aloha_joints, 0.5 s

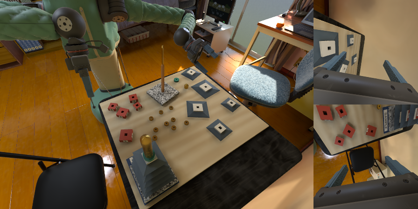R joints 109 17 -97 108 -96 86 -16, 707 122 962, 38 -4 -92, 89 29 35, 110. L joints -45 68 47 134 15 -60 -30, 602 659 909, 85 44 -30, 32 2 95, 110. Torso joints 487. Camera 1132 311 1319, -63 9 -77, 19 98 -4
[-0.794, 1.192, 0.825, 2.335, 0.266, -1.048, -0.529, 1.00, 1.896, 0.305, -1.685, 1.880, -1.677, 1.503, -0.280, 1.00, 0.487]

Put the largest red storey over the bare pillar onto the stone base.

[-0.824, 1.128, 0.799, 2.272, 0.113, -0.700, -0.787, 0.60, 1.869, 0.272, -1.709, 1.858, -1.778, 1.493, 0.046, 0.64, 0.488]
